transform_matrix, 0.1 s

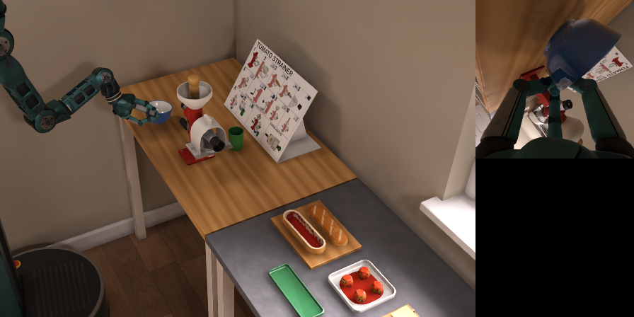R 565 91 950, 86 -22 -46, 50 18 85, 0, tips 0 -6 150, 10 6 152, -5 3 152. Base. Camera 231 -1853 2335, 25 73 -63, 95 -32 0
matrix: 0.101 0.502 0.859 0.565 0.960 0.179 -0.217 0.091 -0.263 0.846 -0.464 0.950; gripper: 0.000; thumb: 0.000 -0.006 0.150; index: 0.010 0.006 0.152; middle: -0.005 0.003 0.152
base: 0.000 0.000 0.000

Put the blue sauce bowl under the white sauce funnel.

matrix: 0.009 0.523 0.852 0.520 0.971 0.200 -0.132 0.063 -0.239 0.829 -0.506 0.968; gripper: 0.038; thumb: 0.000 0.019 0.131; index: -0.026 -0.016 0.118; middle: 0.029 -0.017 0.118
